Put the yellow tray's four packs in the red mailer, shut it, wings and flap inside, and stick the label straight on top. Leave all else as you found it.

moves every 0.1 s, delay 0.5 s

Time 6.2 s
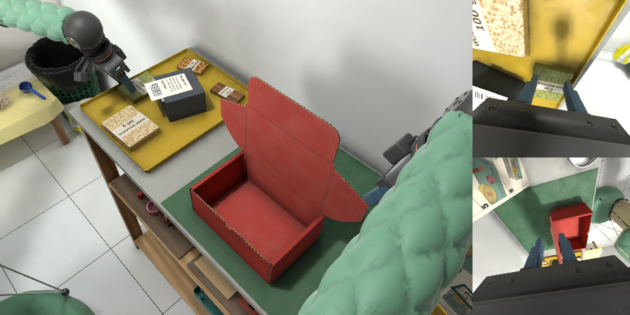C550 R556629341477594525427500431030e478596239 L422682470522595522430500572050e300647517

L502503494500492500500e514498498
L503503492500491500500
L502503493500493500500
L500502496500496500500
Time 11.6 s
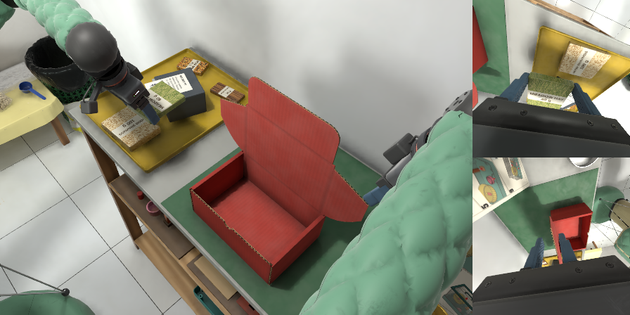C550 R556629341476594525427500431030e478596239 L447655414520595524425499566084e354617495

L534495462500502499500
L533496464
L533497464500502499500
L533499464500502499500e532504458
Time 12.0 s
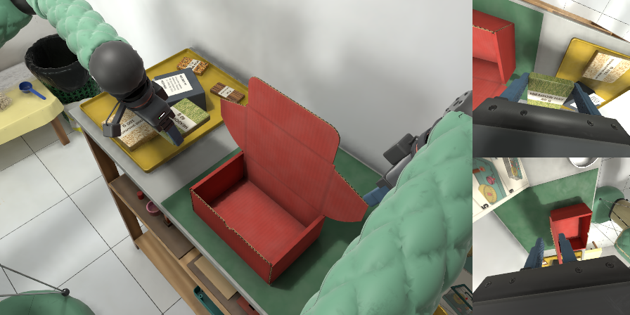C550 R556629341477594525427500431030e478596239 L465654395520595523427499568084e375614477

L533501464500502499500e530503457
L531506466500502499500e528506458
L528512469500502499500
L520516479
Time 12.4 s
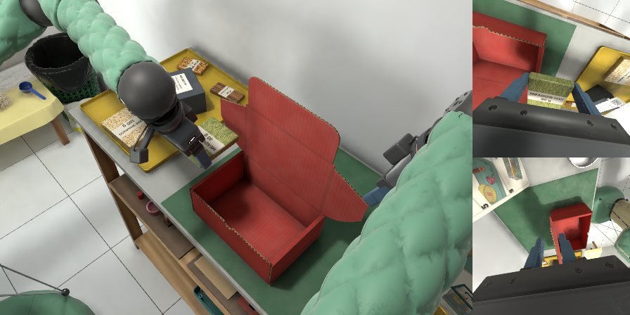C550 R556629341476594525427500431030e478596239 L481652378521595522429499570084e390613460

L510514490500501499500
L502510498
hold
hold
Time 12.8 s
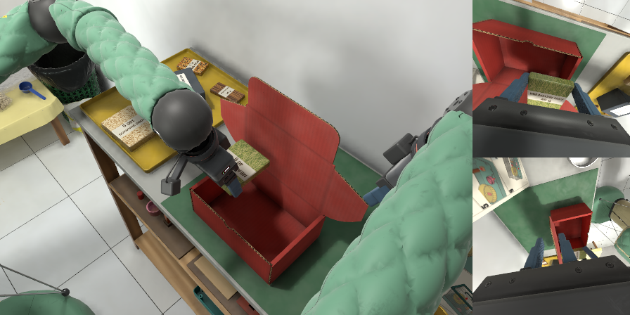C550 R556629341477594525427500431030e478595239 L494654364521595522430499572084e399613447

hold
hold
L500507499
L501516499
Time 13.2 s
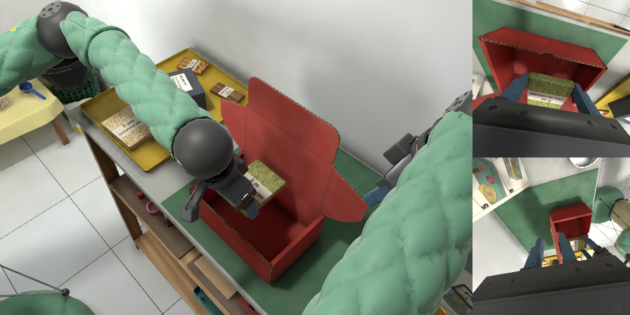C550 R556629341476594525427500431030e478595240 L500661358522595521431500573084e404617441

L500524500
L499528500e506518498
L498531500e506519498
L498530500e506520498
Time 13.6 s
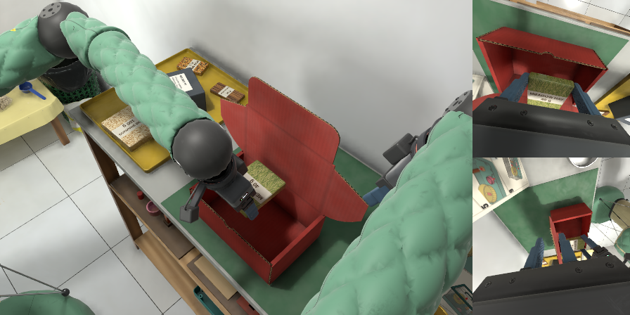C550 R556629341477594525427500431030e478596239 L500661358522595521431500573084e404617441

L498527500e506520498
L499522500e506516496
L499515500e505514496
L498510500e504513497
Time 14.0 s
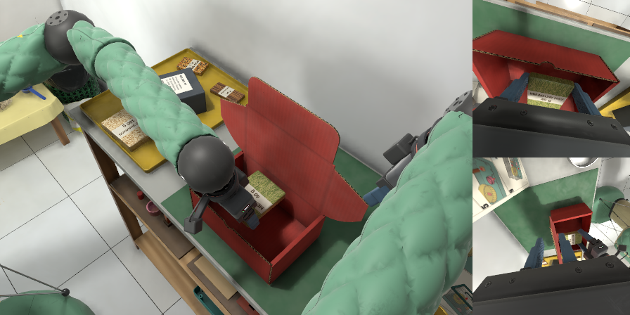C550 R556629341476594525427500431030e478596240 L501671358522595521431500573084e405622442

L498504500e504509496
Le504506495
hold
hold
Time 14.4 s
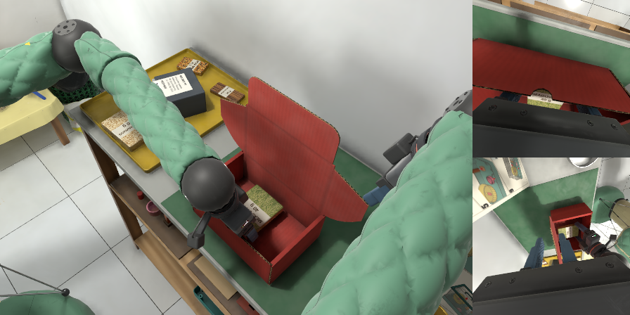C550 R556629341477594525427500431030e478595239 L501684358522595521431500573084e406628443

L499498500500500500500
hold
hold
hold
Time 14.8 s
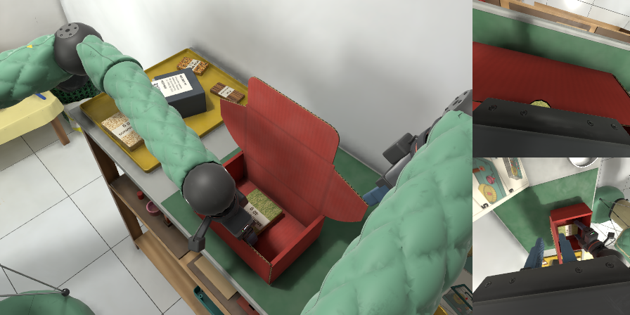C550 R556629341477594525427500431030e478595239 L501686358522595521431500573084e406630443

L498499500500500500526
hold
hold
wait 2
L499496501501500499500
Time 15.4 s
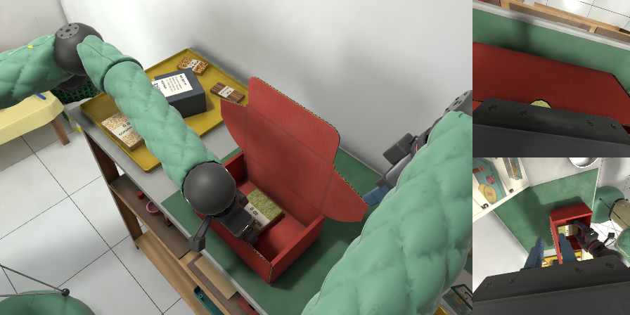C550 R556629341477594525427500431030e478596240 L501686358522595521431500573084e406630443

L499491502
L498478502
L496465503
L493456505499503500500e496482500
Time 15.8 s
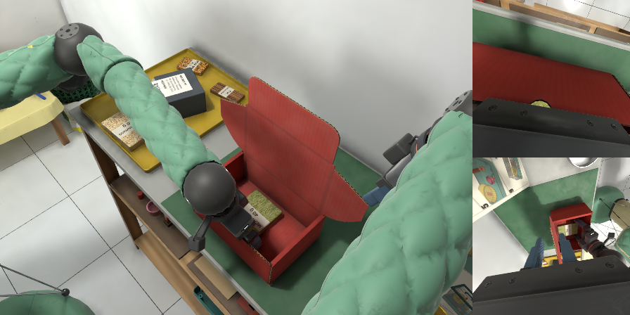C550 R556629341477594525427500431030e478595239 L501686358521596520431500573110e406630443

L490451510499507501500
L483457517499512502500
L476465524498516503500
L471477530498518503500
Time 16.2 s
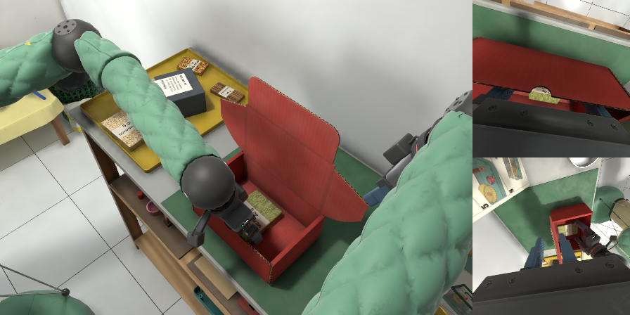C550 R556629341476594525427500431030e478595239 L500678359522595521431500573110e405626443

L467486534498518503500e476508539
L465493535498518504500e474510539
L465495535498518504500e474513537
L465496535499518504500e474516535
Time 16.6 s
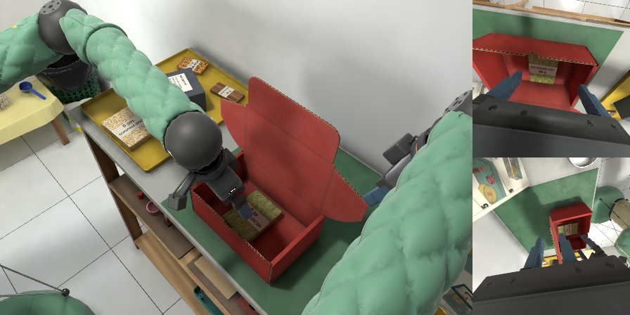C550 R556629341477594525427500431030e478595240 L494660366523596516445500583110e398619452

L465497535500519505500e473515533
L465498535500519505500e472514531
L465498536500518504500e470513530
L464498537500518504500
